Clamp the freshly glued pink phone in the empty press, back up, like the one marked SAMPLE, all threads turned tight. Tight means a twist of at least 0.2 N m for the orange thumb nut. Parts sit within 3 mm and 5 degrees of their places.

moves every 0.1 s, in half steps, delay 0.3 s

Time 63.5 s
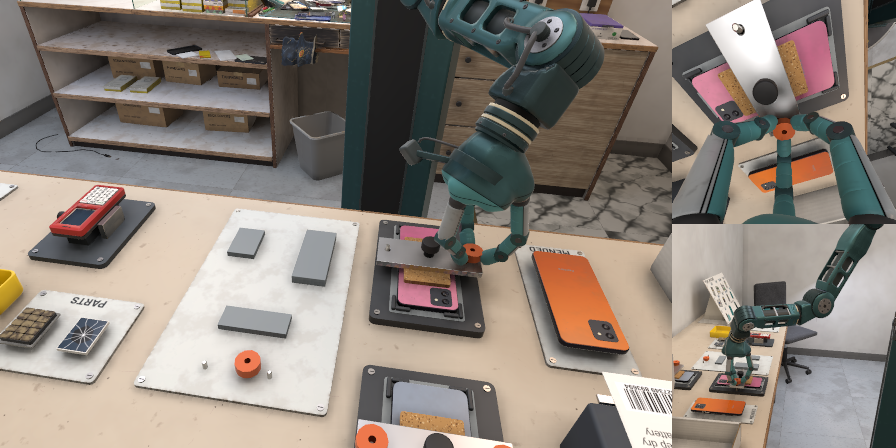C537 R547589358509600502594491532019t500483652i515509652m484509652e536518422

R500498500500620500500
R500498500500622498500
R500498500500622498500
R500498498500622498500
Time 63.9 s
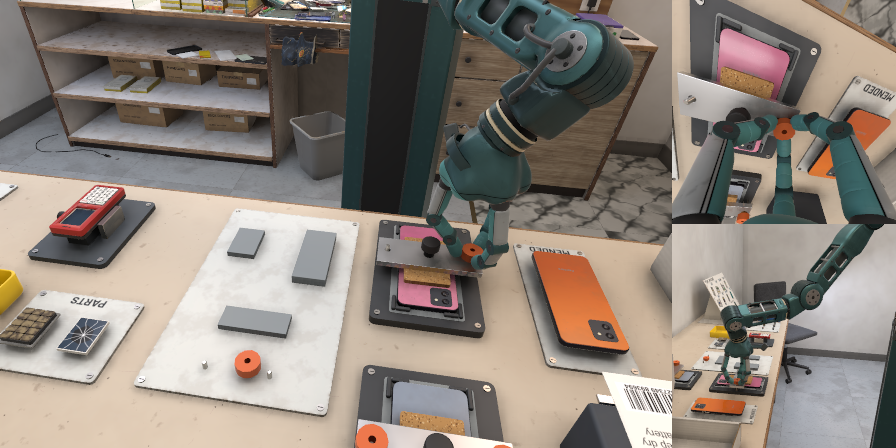C537 R547589358507600495586491450019t500483652i515509652m484509652e538510411

R500498498500622498500
R500498498500622498500
R500498498500622498500m533479474
R498498498498622498500m533479474
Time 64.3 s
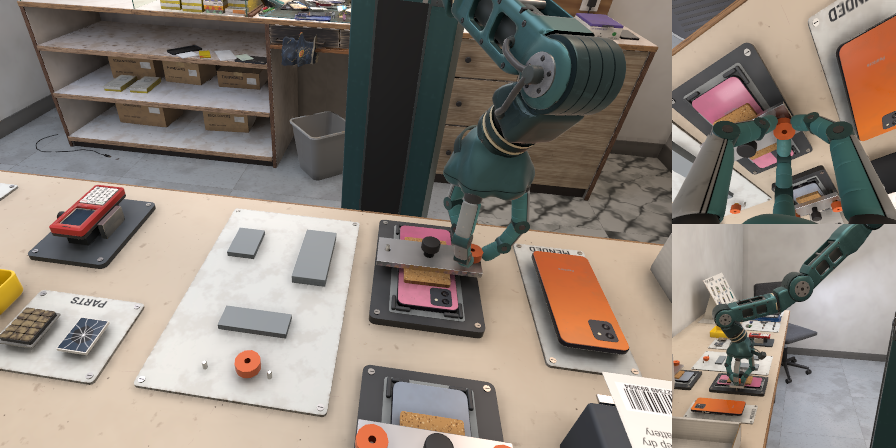C537 R547589358500600491509491401019t500483652i515509652m484509652e534506405

R498498498498622498500m533479474
R498498498498622500500m533479474
R498498498498624500500m533479474
R498498500496622500500m533479474
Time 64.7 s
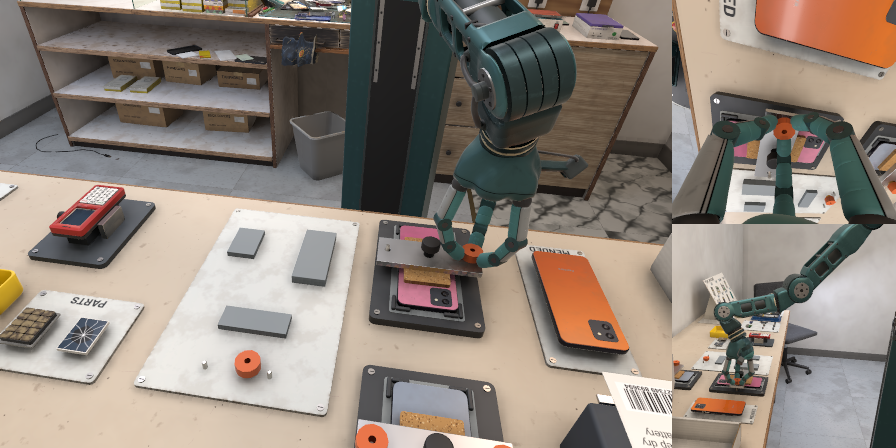C537 R547590358493600494432491427019t500482652i515509652m484509652e529512411

R498498500496624500500m533479474
R496498500496624500500m533479474
R496498500498622500500m532479474
R496498502498620500500m532479474
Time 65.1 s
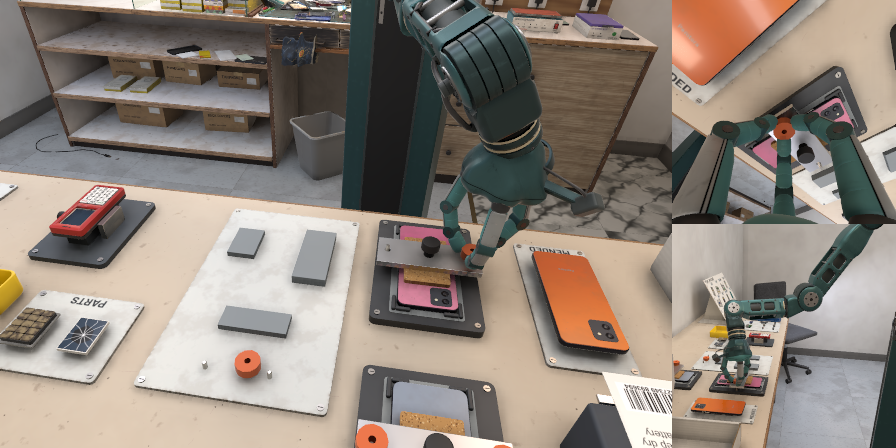C537 R547590358491600500401491493019t500482652i515509652m484509652e526520422

R496498502496616500500m532479474
R498498502496594502500i469481476m532479474
R498498502496570502500i469481476m532479474
R498498500498540502500i469481476m532479474
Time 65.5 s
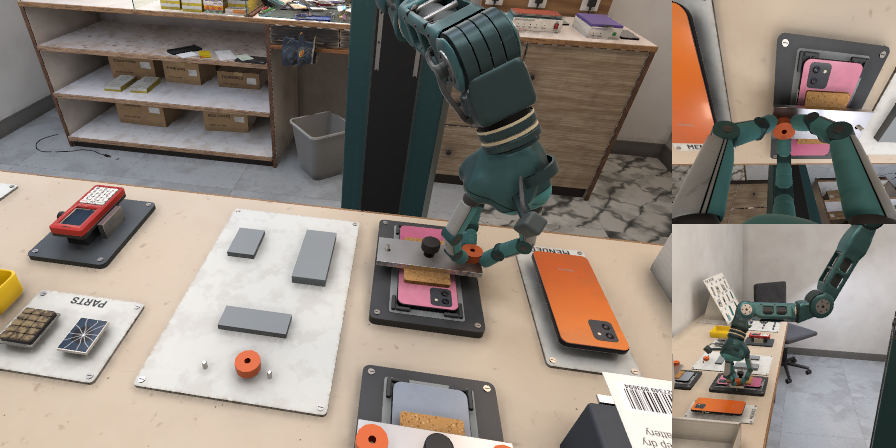C537 R547590358495600508436490576019t500482652i515509652m484509652e526524431

Ri469481476m532479474
Ri469481476m532479474
Ri469481476m532478474
Rt500523487i474484482m527482480
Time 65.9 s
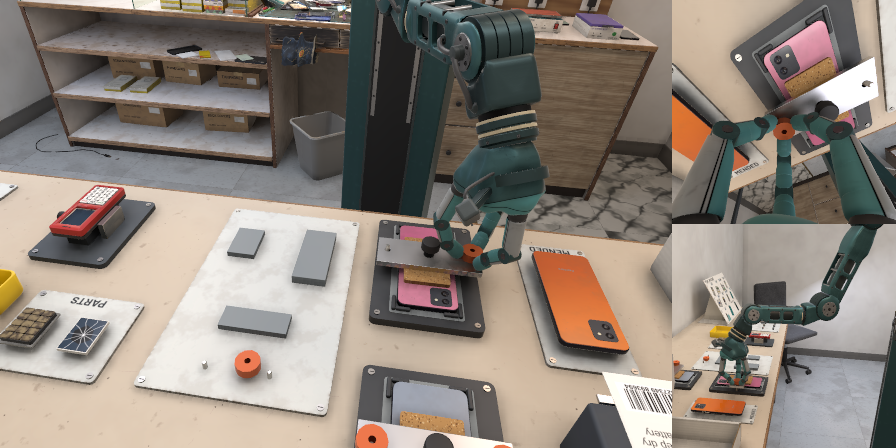C537 R547590357497600509464491593019t500482652i515509652m484509652e527525433

R500494502t500509496i489494495m511492494
R500492502500498500500t500499500i501500500m500500501
R500490500500486500500t500499500m499500500
R500488500500468500500t500499499i501501499m499501499
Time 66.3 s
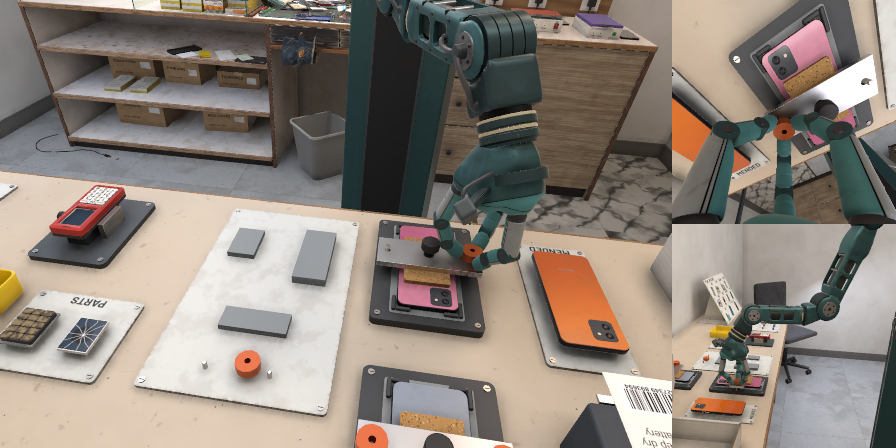C537 R547589358497600508464491593020t500482652i516509652m484509652e527525433

R500492502500434500500t500499499i501501499m499501499
R500496502500404500500t500496499i504502499m496502499
R500500502500386500500t500495500i504503501
R500500498500382498500
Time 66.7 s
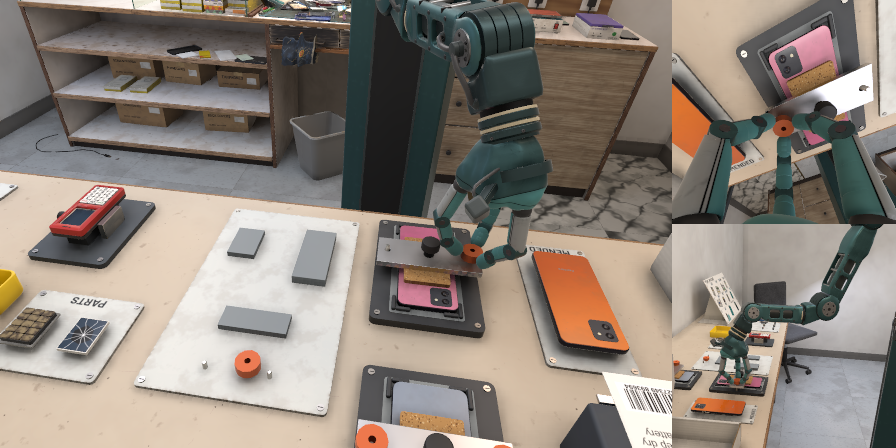C537 R547588358494600507436491577026t500478652i518510652m482511652e527524432

R500500498500382498500i502501501
R500500498500380500500t500500501
R500500500500380500500
R500498500500382500500t500501500
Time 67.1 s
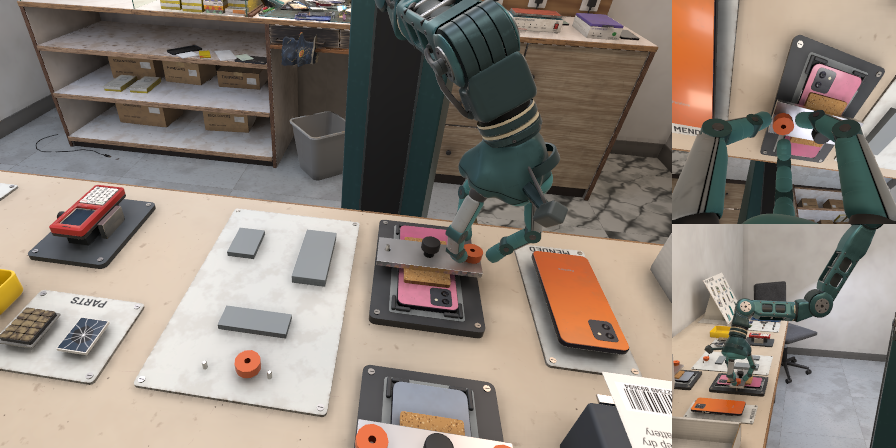C537 R547588358491600502402491516034t500474652i521512652m478512652e526521425

R498500500500382500500
R498500500502380500500
R500500502502380500500
R500498500500382500500
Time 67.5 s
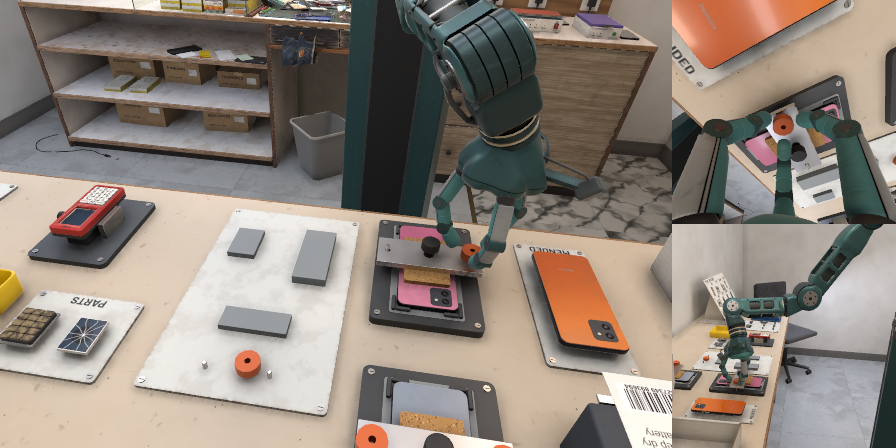C537 R547588358493600494422490438034t500474653i522513652m478513652e528515414

R500500500500382500500
R500498500500382500500
R502498502500380500500
R500500500500382500500
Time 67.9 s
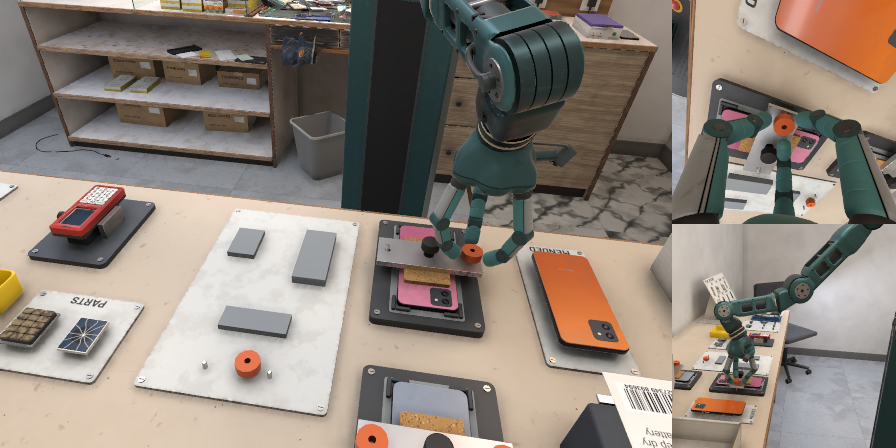C537 R546588358500600491494491401034t500475653i522513652m478513652e532508407

R500500500500382502500
R500500500500382502500
R500500500500380502500
R498500500500384500500
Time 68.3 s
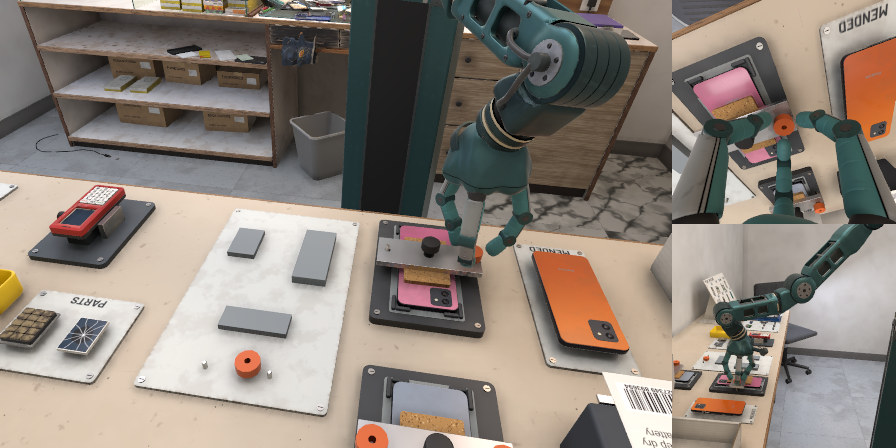C537 R547588358507600494577491436034t500475653i522513652m478513652e537509409

R498500500500404500500
R498500500500430502500
R500500500500460502500
hold
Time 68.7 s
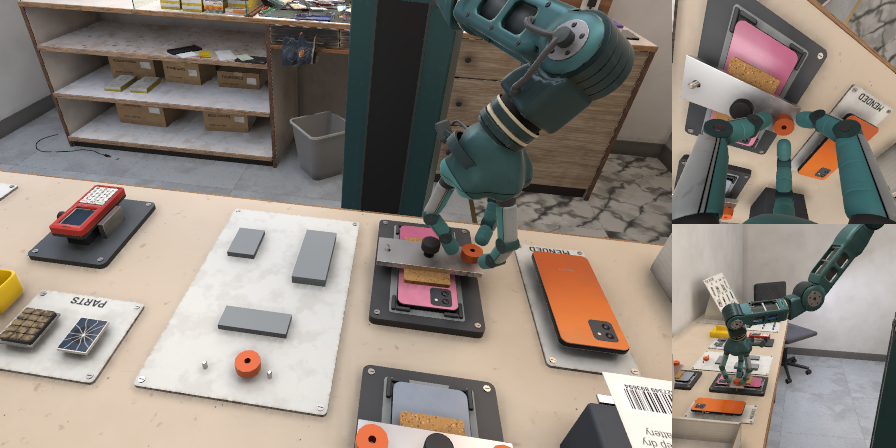C537 R546588358509600501599491505034t500475653i522513652m478513652e537516418

hold
hold
R502506502t500502500i498499500m501499501
R502512502500502498500t500505500i496497500m503498501
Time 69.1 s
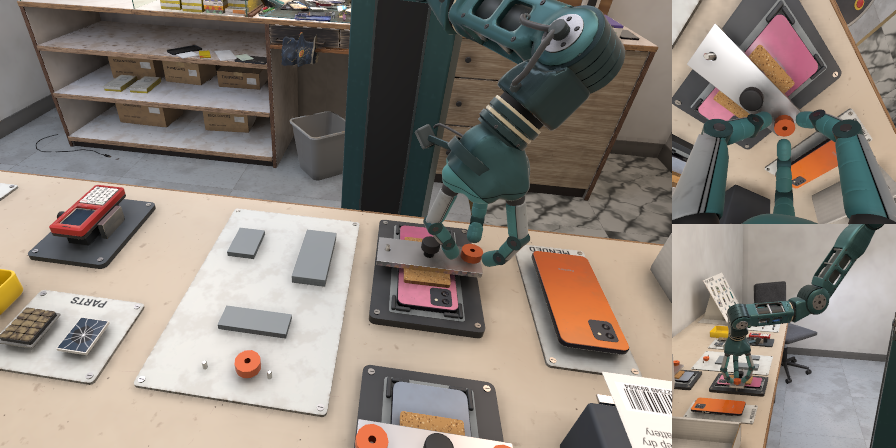C537 R546588358508600502598492516034t500475653i522513652m478513652e536517420

R500510500500508498500t500505500m504498500
R500502498498518500500t500505500i495497500m505497500
R500500500500540500500t500505500i495497500m505497500
R500500502500560500500t500501499i498499499m502499499
R500500500500584500500t500512494i486492492m514492492
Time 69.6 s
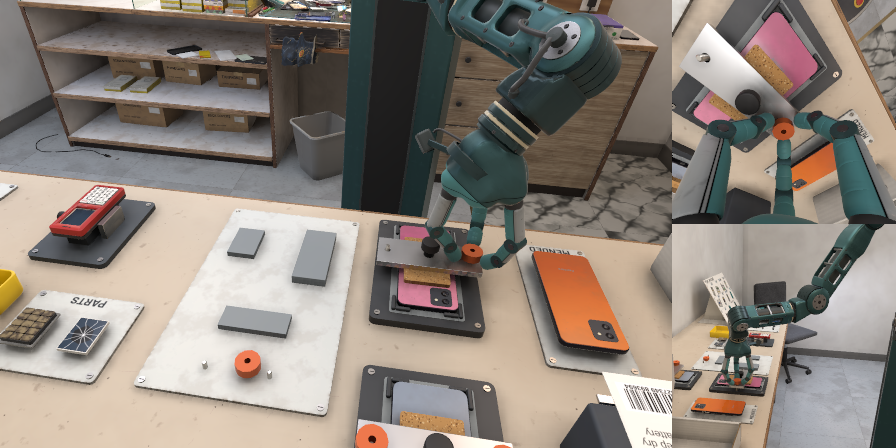C537 R547589358509600501599491510025t500480653i518510653m481511653e537517420

R500500500500602500500t500522488i474485482m526485482
R500498500500612500500t500522488i474485482m527485481
R500498500500614500500i474485482m527484482
R500498500500614498500t500524486i471483479m529483479
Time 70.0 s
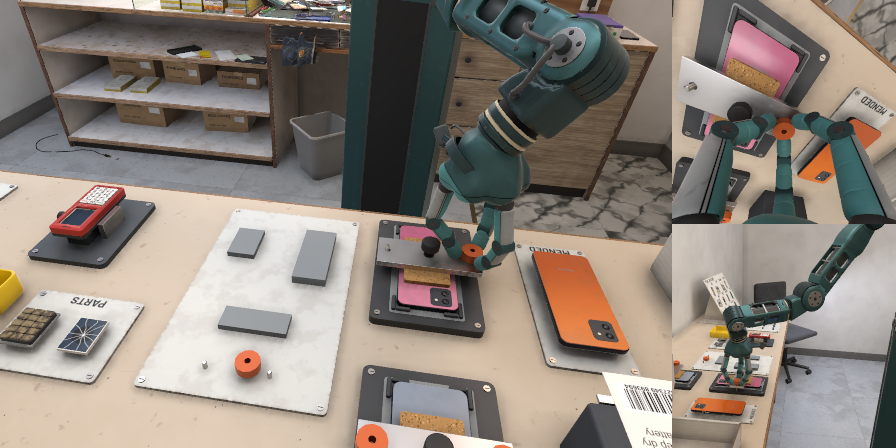C537 R547590358508600497594491466021t500481652i516509652m483510652e538512413

R500496500500614498500t500526485i469482476m532481476
R500496498500614498500
R500498498502614500500
R500498498500614500500
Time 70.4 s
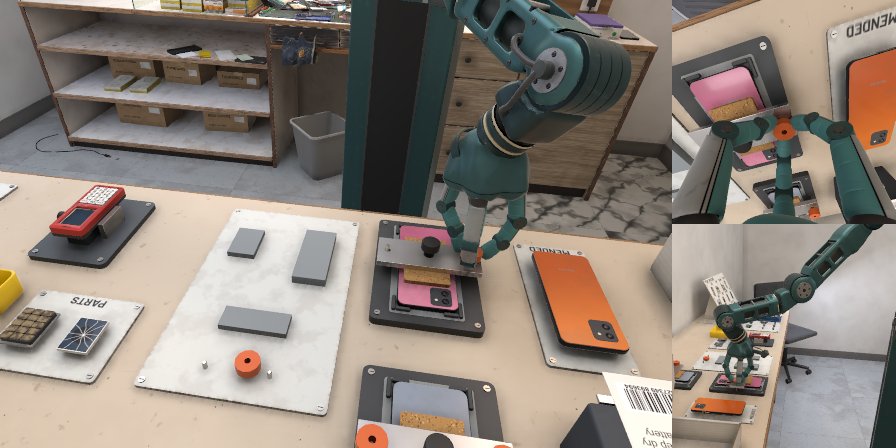C537 R547590358503600491532491406020t500482651i515509651m484509652e535507406

R498498500500614500500
R498496500498614500500
R498498500498614500500
R498498500498616500500
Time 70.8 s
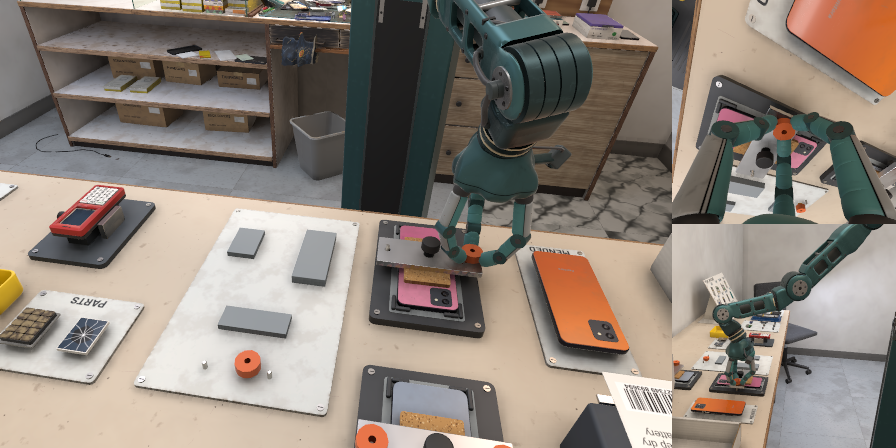C537 R547590358496600492464491407019t500482651i515509651m484509652e530509408

R498496500498616498500
R498496500498614500500
R498498500498614500500
R498498500498616502500
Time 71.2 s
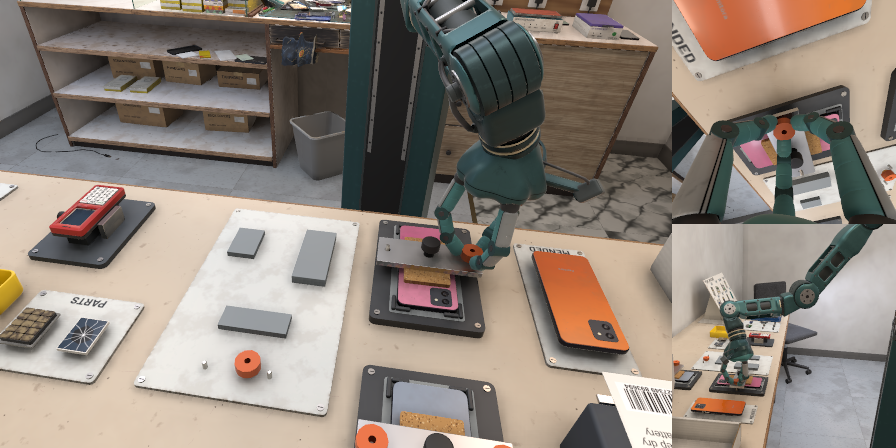C537 R547590358492600497408491461019t500482652i515509651m484509652e526517418

R498496500498618502500
R498498502498616502500
R498498500498614500500
R498498500498594500500
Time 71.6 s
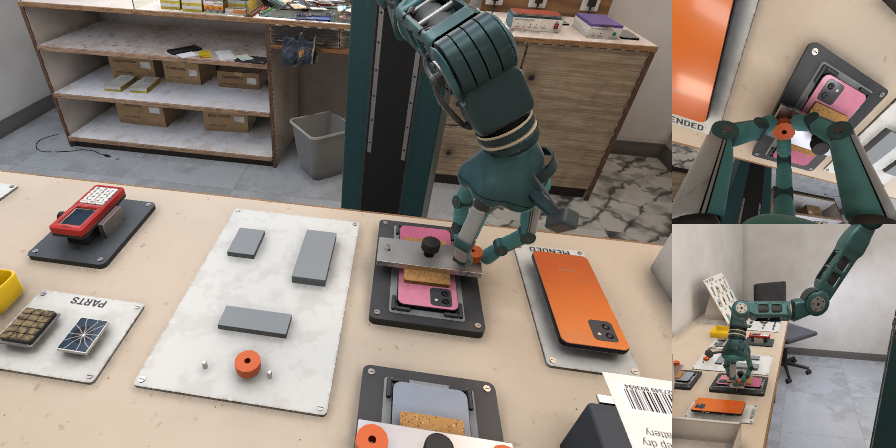C537 R547590358492600504408491538019t500482652i516509651m484509652e526523428

R498496500498570502500
R498498506498540502500
Rt500522486i468481475m534480473
hold
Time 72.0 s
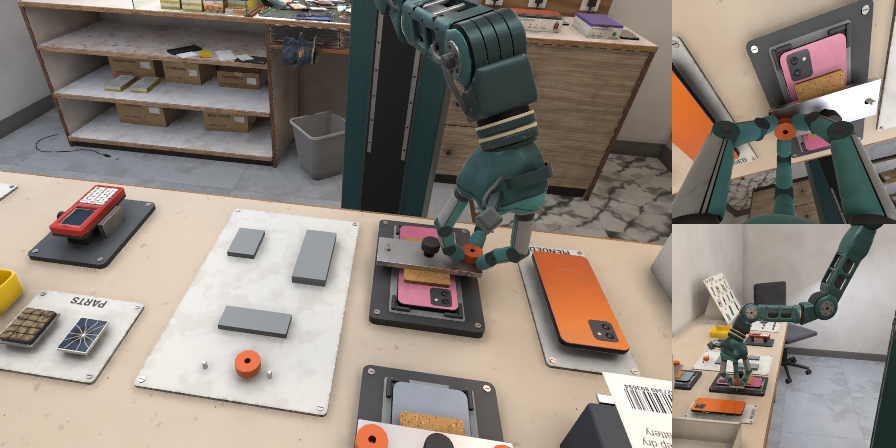C537 R547590357497600508454491588019t500485651i516509652m482510652e527524432

hold
Rt500518490i475486483m526485482
Rt500507497i491495495m510495495
Rt500499500i501500500m499500500
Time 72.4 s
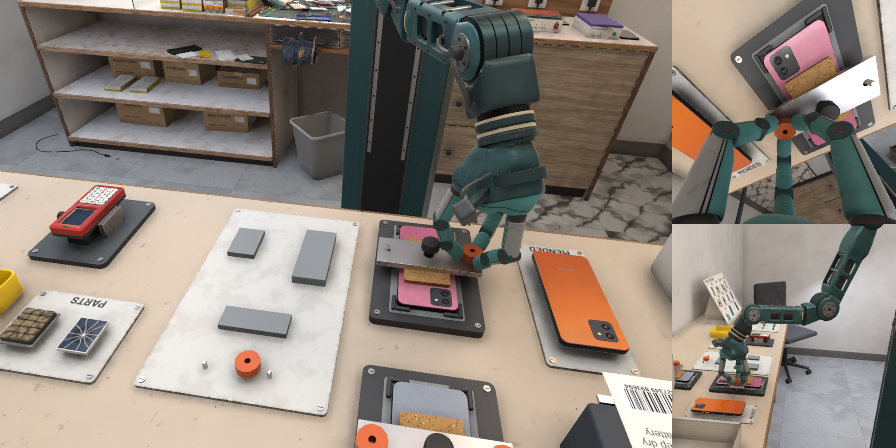C537 R547590357498600508464492593019t500483651i516509652m484510652e527525433

Rt500499500m499501500
Rt500499500i501501500m498501500
Rt500499500i501501500m498501500
R498500500500500502500t500495500i504502500m496502500
Rt500494500i506503500m496502500
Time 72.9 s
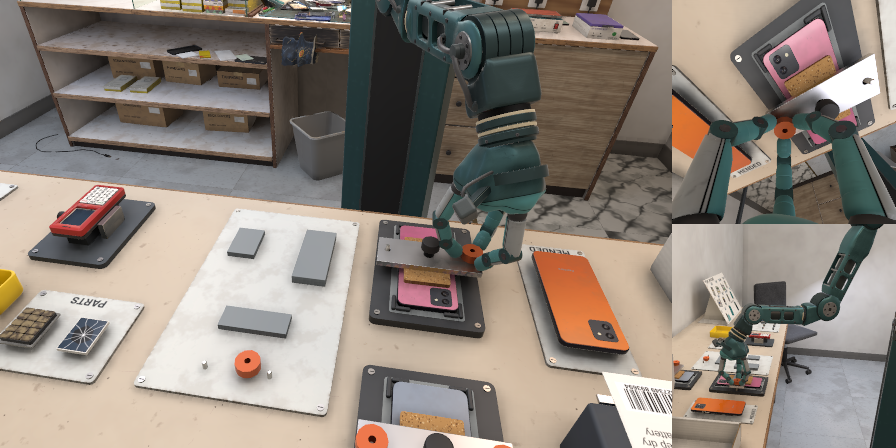C537 R547589358498600508464492593025t500480652i518510652m482511652e527525434

Rt500494500i507504500
Rt500497500i507504501m498501500
R498496500
R498472502t500500501i506504502
R498442502500498500500
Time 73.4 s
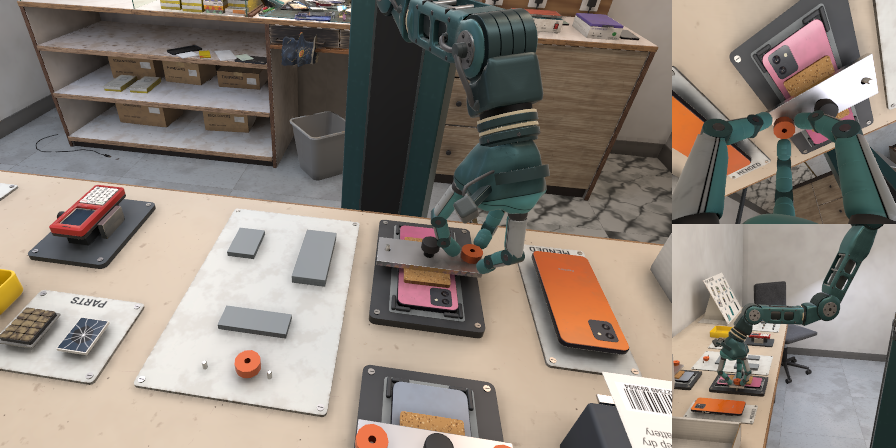C537 R547589358497600508464492593035t500473652i521512651m478513652e527525433

R500414500500496500500i501501501
R498398498500494500500i498499500
R488394494498498500500i497498500
R475402485498504498500
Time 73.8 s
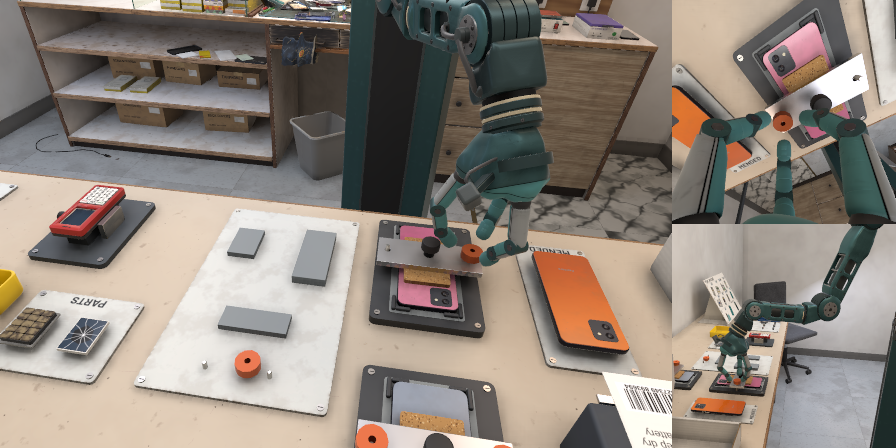C537 R547582358497600508464492593039t500473653i526515653m477513652e527525434

R445436470498514498500
R420470453498522498500
R404494446500522500500
R402498444498518500500
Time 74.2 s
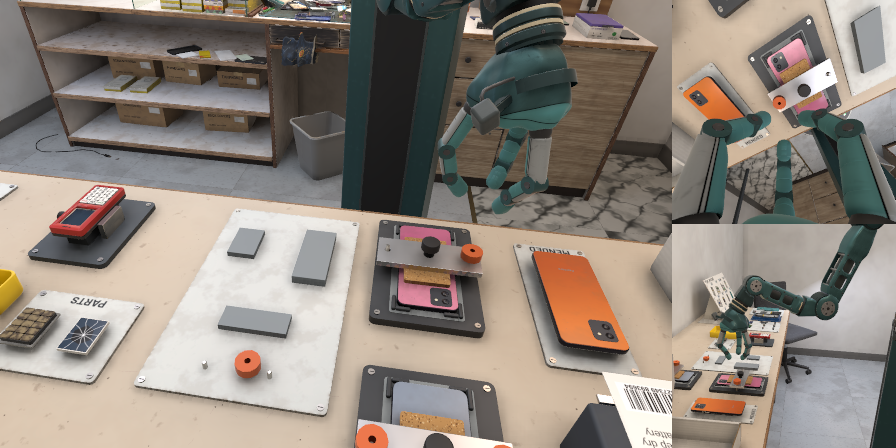C537 R543561356498600506464494593037t500473653i524514653m477513652e526523429

R402500444496514500500
R404500444496514500500
R402500444496512500500
R404500446496512500500
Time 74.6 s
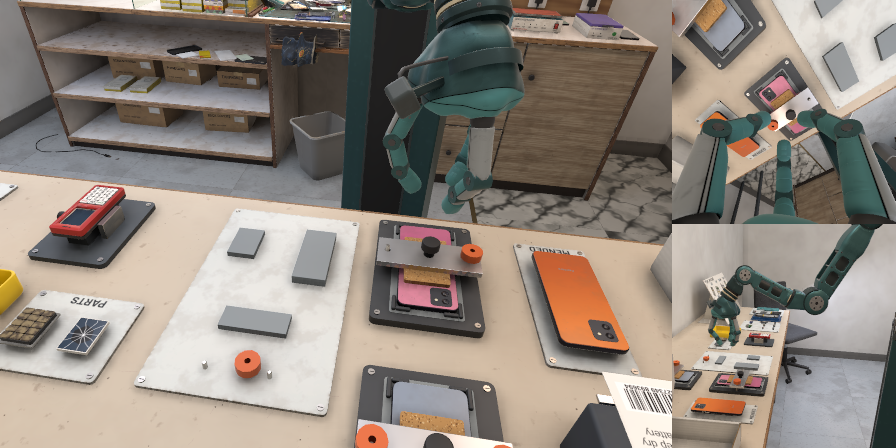C537 R524560345499600505477495597037t500473653i524514653m477513652e520519421

R402500446496512500500
R404500444496512500500
R404500446496512502500
R412500449496510502500
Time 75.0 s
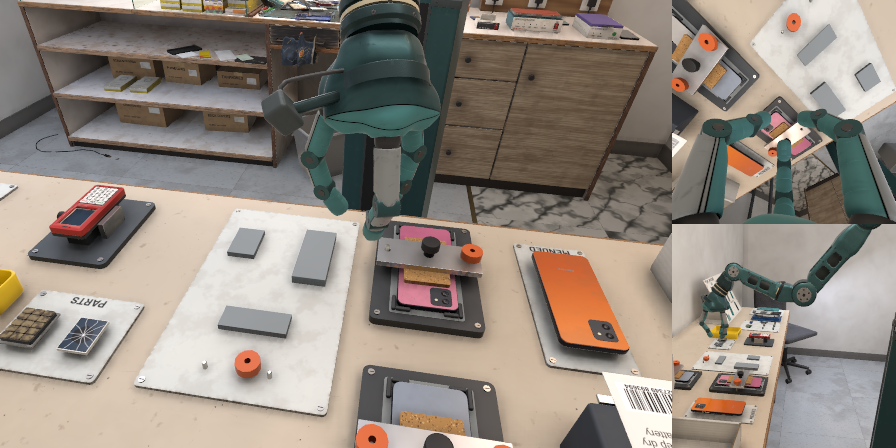C537 R502560332501600503487497599037t500473653i524514653m477513652e511513412

R427498459496508502500
R447498470
R471500485498502500500
hold
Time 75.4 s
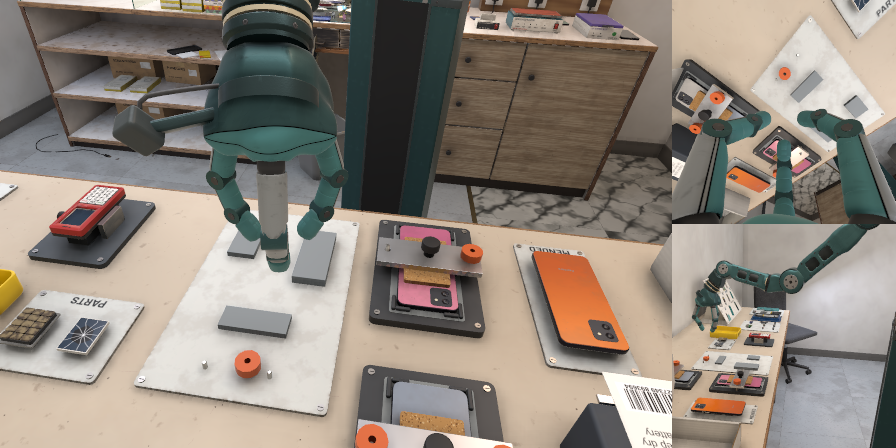C537 R484560322500600501494499600037t500473653i524514653m477513652e502502402

hold
hold
hold
hold
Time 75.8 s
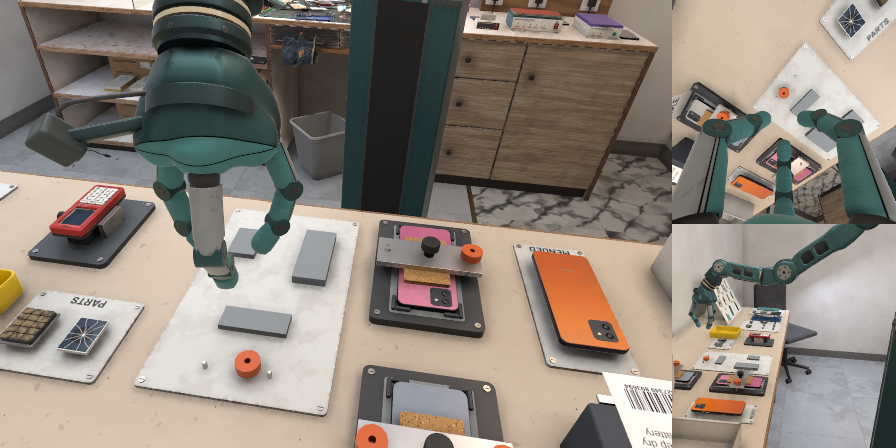C537 R480560320500600500495500600037t500473653i524514653m477513652e500499400

R502500498
hold
hold
hold
R500504500
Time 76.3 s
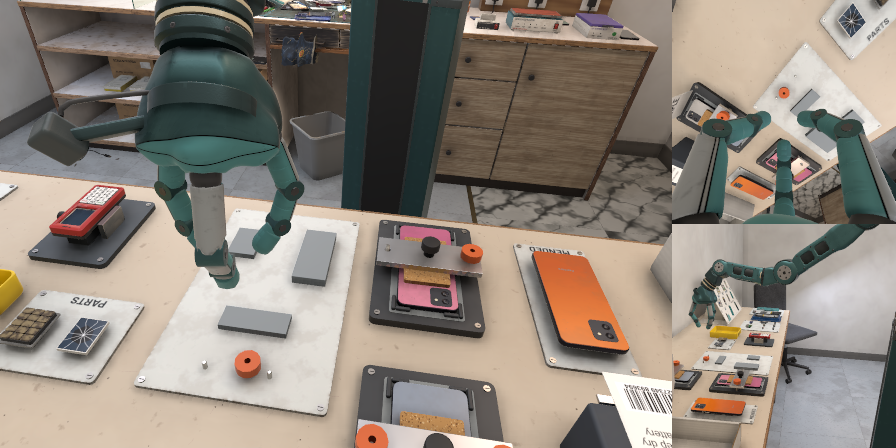C537 R481560320500600500495500600037t500473653i524514653m477513652e500499400

R500516500e500514500
R500532500e500532500
R500548500e500546500
R498556500e500548500
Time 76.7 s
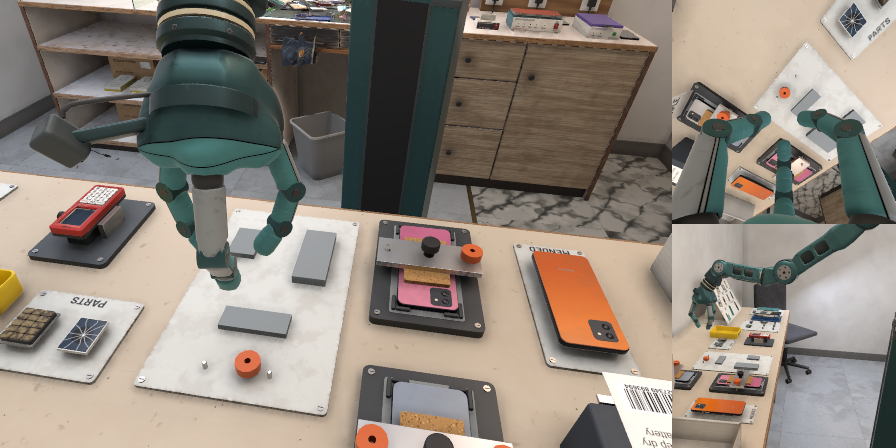C537 R481561320500600500495500600037t500473653i524514653m477513652e500499400

R500556500e500546500
R500548500e500544500
R500542500e500544500
R500542500e500546500
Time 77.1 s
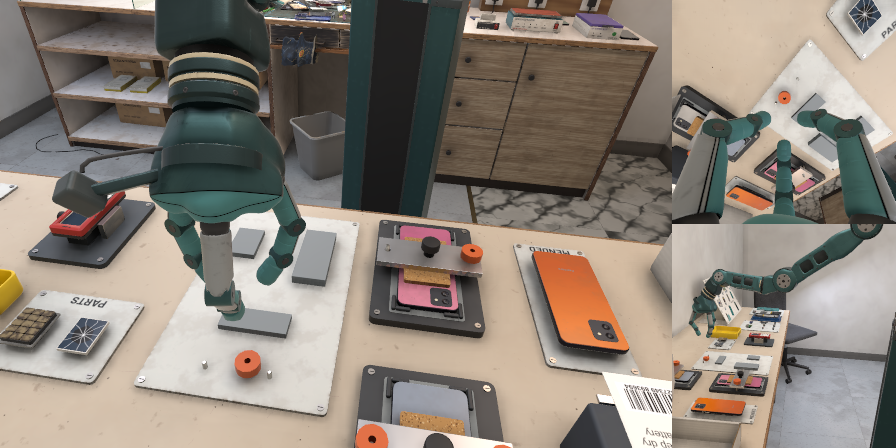C537 R481573320500600500495500600037t500473653i524514653m477513652e500509400

R500544500e500546500
R500538500e500546500
R500524500e500538500
hold
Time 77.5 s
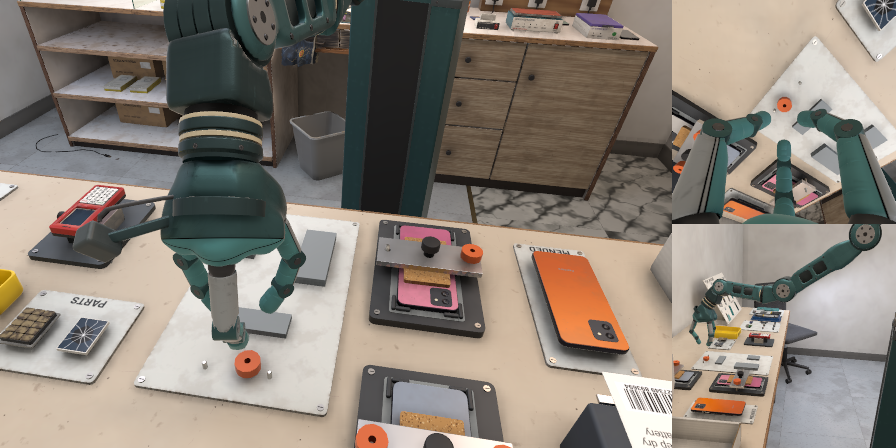C537 R481582320500600500495500600037t500473653i524514653m477513652e500518400

hold
hold
hold
hold
